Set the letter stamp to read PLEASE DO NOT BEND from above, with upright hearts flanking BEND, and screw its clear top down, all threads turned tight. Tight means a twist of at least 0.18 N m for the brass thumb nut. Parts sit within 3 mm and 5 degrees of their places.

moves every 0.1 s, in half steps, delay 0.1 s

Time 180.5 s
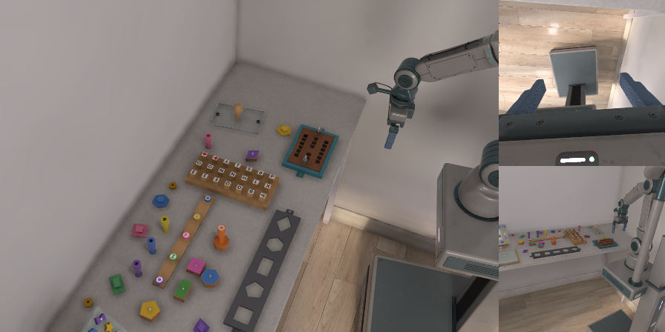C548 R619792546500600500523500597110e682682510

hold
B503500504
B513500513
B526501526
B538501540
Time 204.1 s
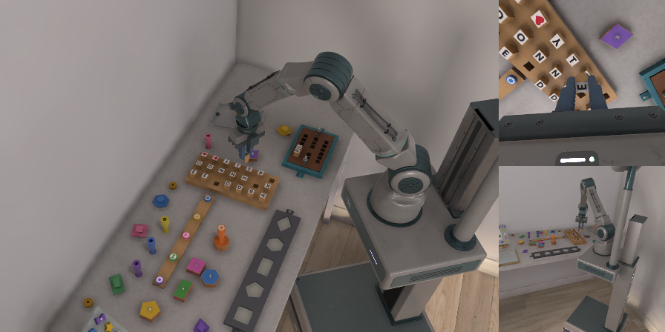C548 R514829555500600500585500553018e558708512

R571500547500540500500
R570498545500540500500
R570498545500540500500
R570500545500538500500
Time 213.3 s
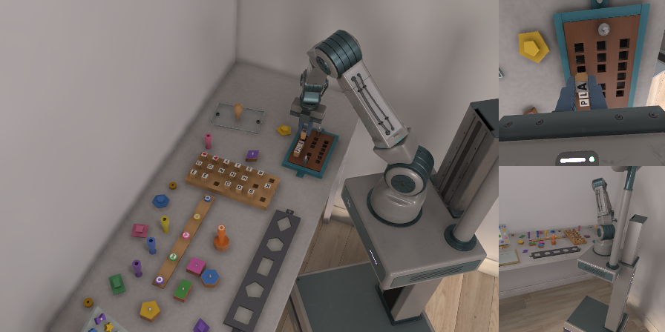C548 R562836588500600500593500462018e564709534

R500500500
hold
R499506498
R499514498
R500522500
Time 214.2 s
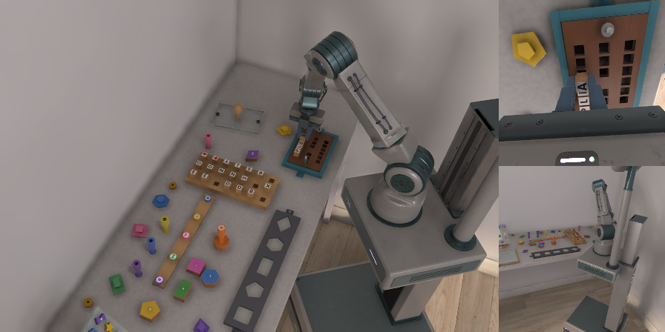C548 R562843588500600500593500462018e562714538

R500518500
R500512500
hold
R500502500
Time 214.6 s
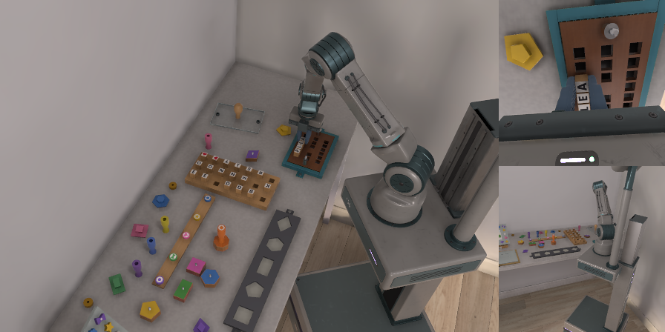C548 R562846588500600500593500462018e562715539

hold
hold
R500500500
hold
hold
hold
R500500500500500500510
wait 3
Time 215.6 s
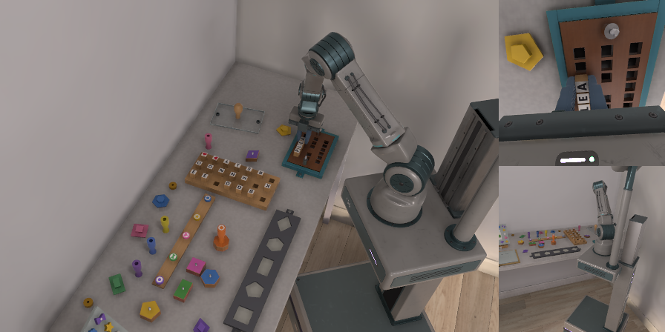C548 R562846588500600500593500462028e562715539

hold
hold
R500496500
R500486500
R499472498500496500500
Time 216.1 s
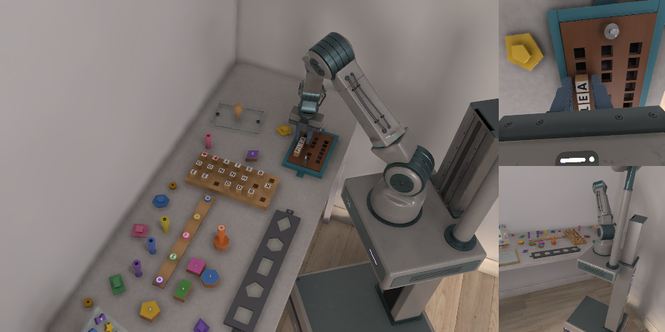C548 R562845589500600500593500462028e562714539

R496458495500484500500
R487452490500472500500
R476458479500466500500
R464470471500462500500
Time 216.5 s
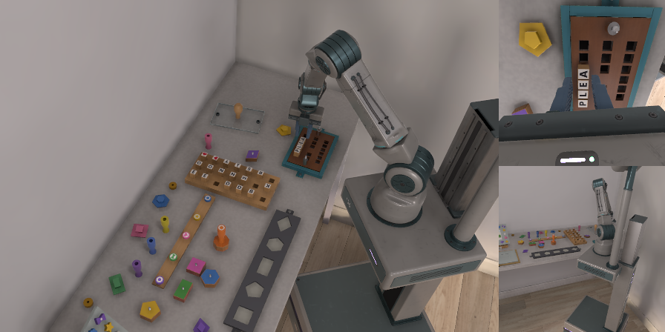C548 R558835585500600500598500482028e565708533

R458482467500462500500
R457490464500462500500
R457496464500462500500
R457500464500462500500
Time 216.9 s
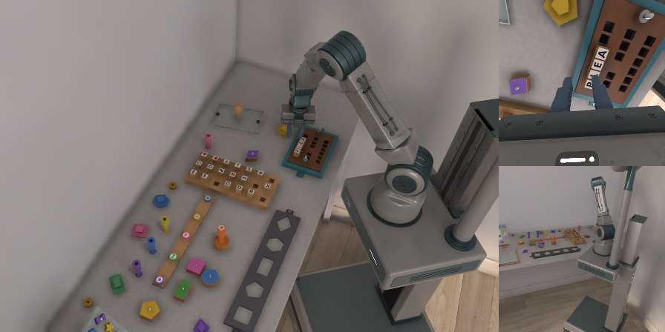C548 R551834579500600500600500507028e565706527

R455500464500462500500
R454500463500462500500
R454500463500462500500
R455500464498462501500
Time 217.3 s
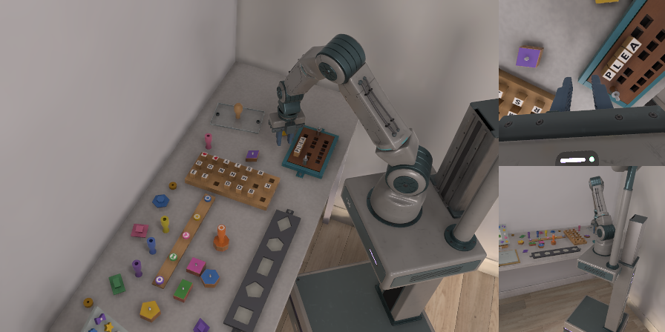C548 R541834571500600500594500534028e564705523

R455500464498462501500
R457500464500462500500
R456500462500462500500
R454500463500462500500
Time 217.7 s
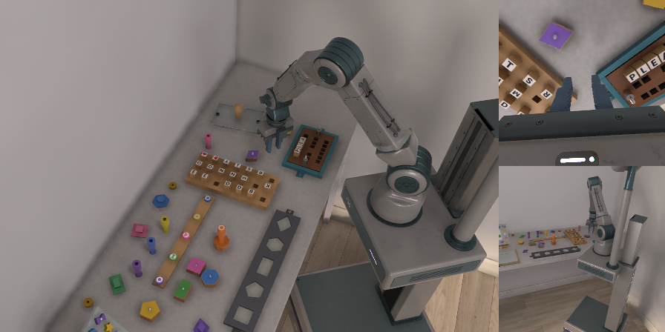C548 R532834563500600500581500559028e562705520

R455500464500462500500
R457500464500462500500
R457502464500462500500
R458508465500462500500
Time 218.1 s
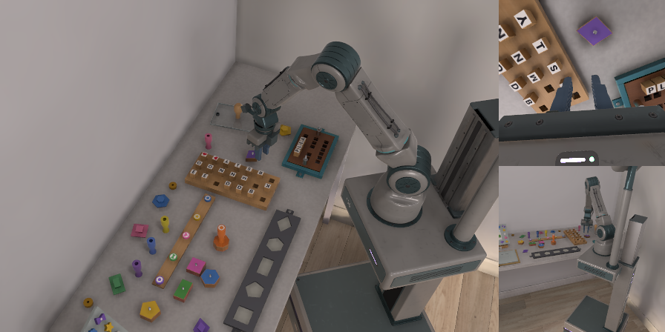C548 R522834556500600500561500579028e560706517

R458518467500462500500
R467526472500466500500
R481528484498474501500
R493522494498482501500
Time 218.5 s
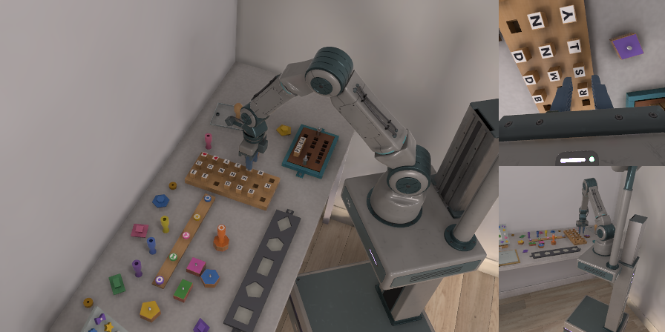C548 R515839550500600500540500592028e556710517

R500512500
hold
hold
hold
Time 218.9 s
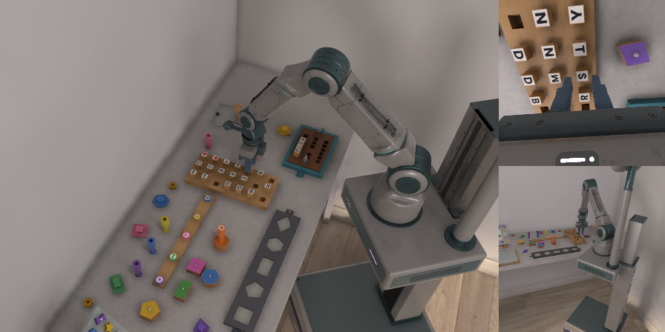C548 R515840550500600500536500593028e556711518

R500512500
R500522500
R500526500
R501522502
R500514500
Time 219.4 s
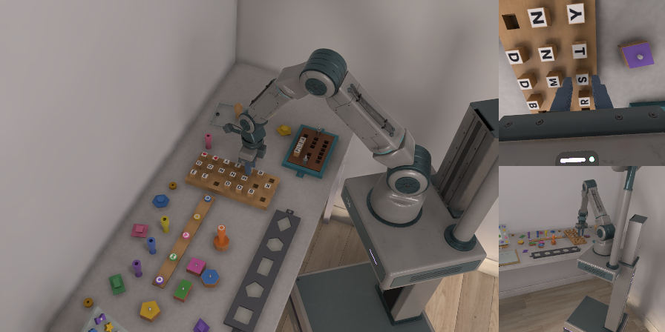C548 R515844550500600500536500593028e554714519

R500506500
hold
hold
R500500500500498500472
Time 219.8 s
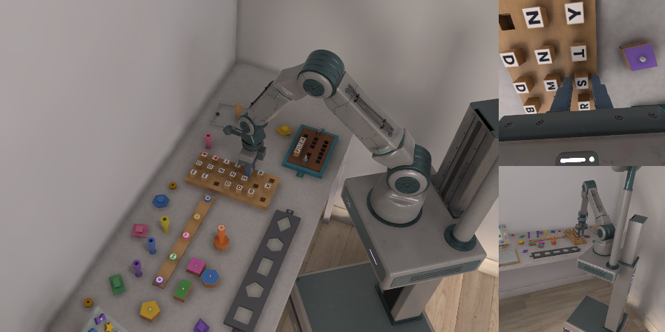C548 R515846550500600500537500593028e553714519

hold
hold
hold
R500494500
R500482500
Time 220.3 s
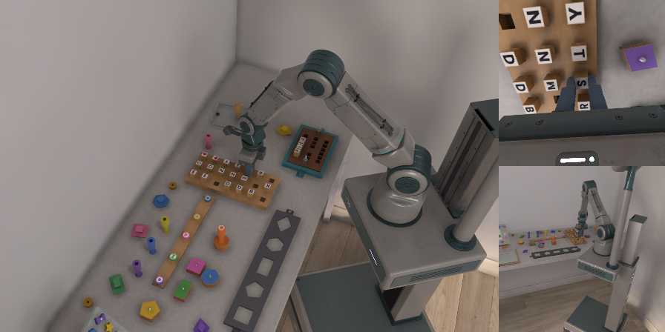C548 R515845550500600500536500593018e553714519

R500466500500494500500
R500450500500484500500
R507442506500474500500
R517444515500466500500
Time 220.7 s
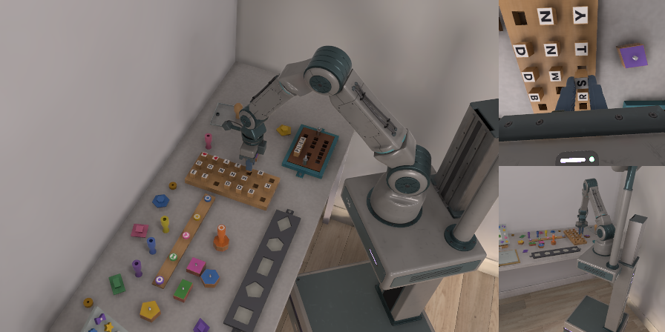C548 R516834551500600500522500597018e559708518

R530458526500464500500
R540474535500462500500
R547488541500462500500
R548496543500462500500
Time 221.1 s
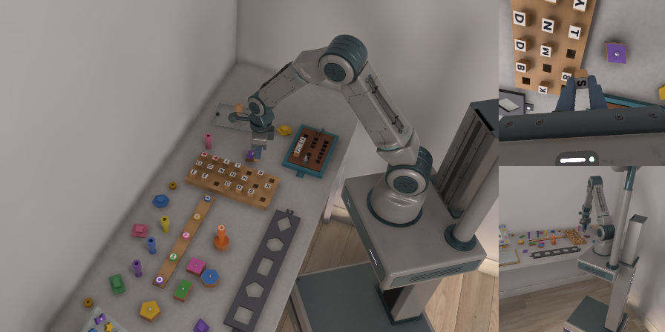C548 R525829558499600500495500600018e567703523

R549500545500462500500
R548500543500462500500
R548498543502464499500
R550500542502462499500
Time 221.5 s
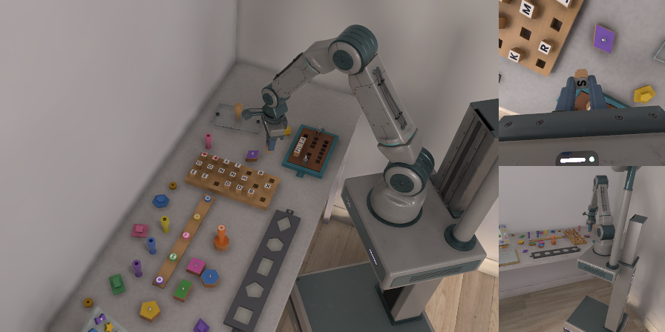C548 R534829567500600500471500596018e573701530

R550500542499462498500
R549500545499462498500
R549500545500462500500e527498528
R548500543500462500500
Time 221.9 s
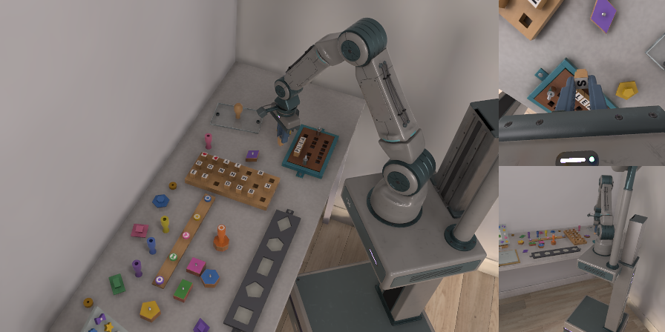C548 R544829576500600500445500584018e580701537

R548500543500464500500
R548500543500464500500
R548500543500462500500
R550502542500462500500
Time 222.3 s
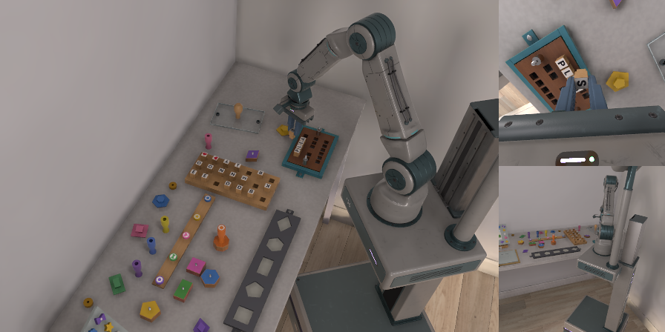C548 R554829585500600500425500566018e587701543

R547512541500462500500
R544522538500462500500
R532528530500468500500
R517528515500476500500
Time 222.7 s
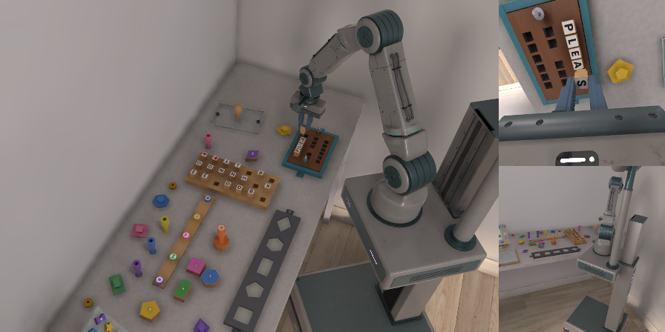C548 R564834593500600500409500542018e592703551

R506520504500486500500
R500510500500494500500
R500502500
hold
